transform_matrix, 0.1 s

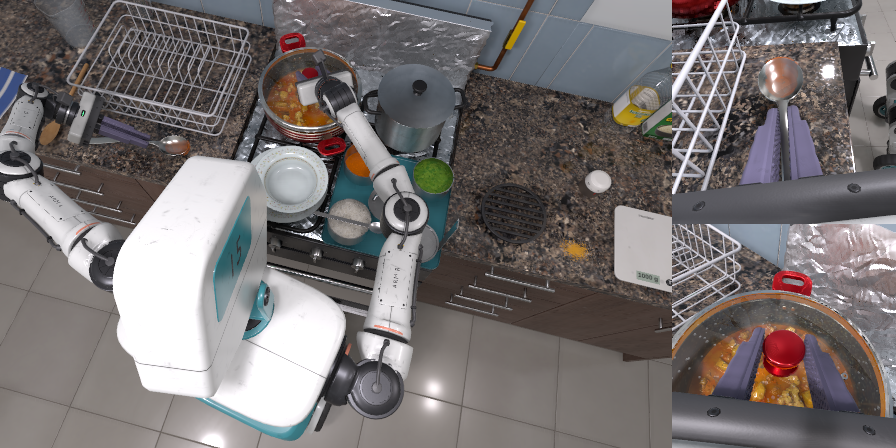R 706 193 184, 58 58 -58, 71 -71 0, 43. L 391 543 74, 27 -78 -56, -94 -33 1, 10. Base. Camera 8 -163 1093, 35 12 -93, 41 -91 4
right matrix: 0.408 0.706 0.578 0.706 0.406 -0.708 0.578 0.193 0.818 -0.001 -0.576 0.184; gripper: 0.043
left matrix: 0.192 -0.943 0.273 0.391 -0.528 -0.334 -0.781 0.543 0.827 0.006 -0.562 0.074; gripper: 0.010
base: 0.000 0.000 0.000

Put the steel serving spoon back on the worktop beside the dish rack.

right matrix: 0.407 0.706 0.580 0.707 0.404 -0.708 0.579 0.190 0.819 -0.001 -0.574 0.177; gripper: 0.034
left matrix: 0.192 -0.943 0.271 0.391 -0.527 -0.331 -0.783 0.543 0.828 0.008 -0.560 0.051; gripper: 0.000
